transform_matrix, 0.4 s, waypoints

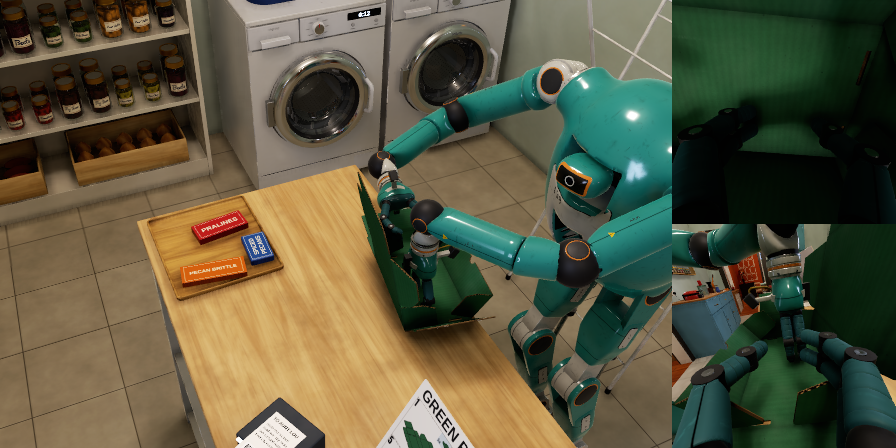R 484 -138 950, 19 98 -9, 97 -20 -9, 36, tips 0 -27 146, 12 26 147, -12 25 146. L 523 -13 869, 0 -1 -100, 16 99 -1, 60, tips 0 39 145, 12 -38 147, -12 -37 147. Base. Camera 1157 926 2044, -32 -69 -65, -91 41 0
right matrix: 0.108 0.975 0.194 0.484 0.066 -0.202 0.977 -0.138 0.992 -0.093 -0.087 0.950; gripper: 0.036; thumb: 0.000 -0.027 0.146; index: 0.012 0.026 0.147; middle: -0.012 0.025 0.146
left matrix: -0.986 0.164 -0.002 0.523 0.164 0.986 -0.011 -0.013 0.000 -0.011 -1.000 0.869; gripper: 0.060; thumb: 0.000 0.039 0.145; index: 0.012 -0.038 0.147; middle: -0.012 -0.037 0.147
base: 0.000 0.000 0.000

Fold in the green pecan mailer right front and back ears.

right matrix: 0.118 0.974 0.192 0.469 0.062 -0.200 0.978 -0.134 0.991 -0.103 -0.084 0.939; thumb: 0.000 -0.026 0.146; middle: -0.012 0.026 0.147
left matrix: -0.987 0.160 0.003 0.520 0.160 0.987 -0.005 -0.009 -0.004 -0.004 -1.000 0.879; gripper: 0.065; thumb: 0.000 0.041 0.146; index: 0.012 -0.041 0.148; middle: -0.012 -0.041 0.148
